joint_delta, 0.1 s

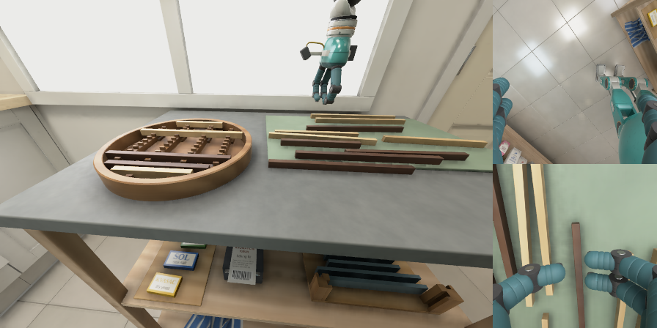R joints 95 108 -105 97 -74 70 -129, 353 -561 91, 1 0 -100, 66 -75 0, 17, tips 0 -17 130, 12 17 130, -12 17 131. L joints 61 101 -18 110 -64 114 -52, 320 403 312, 0 -1 -100, 0 -100 1, 126, tips 0 75 145, 12 -74 147, -12 -74 147. Torso joints 480. Base. Head -46 33. Camera 170 -64 195, 59 -61 -54, -72 -70 0

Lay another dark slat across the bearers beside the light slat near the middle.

R469556489491506483420501t500499500i500500500m500500500 L501499500500499501500500 B500500500 E500500
